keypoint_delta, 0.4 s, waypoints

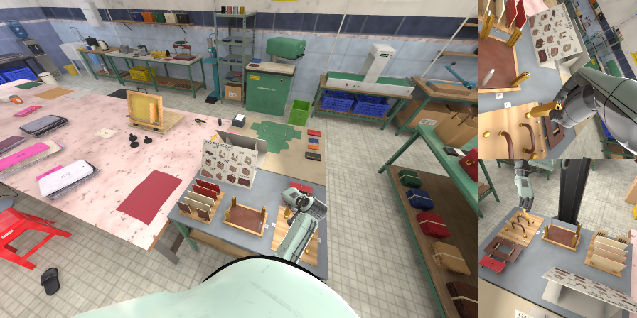R 269 775 411, 25 96 11, -40 0 92, 6, tips 19 37 148, 22 72 150, 8 53 77, -13 50 68. Base. Head 23 46. Camera 1009, 0 72 70, 100 0 0

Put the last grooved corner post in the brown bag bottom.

R416457458483501533473501510t502515495i502486495m500501500r500501500 B500500500
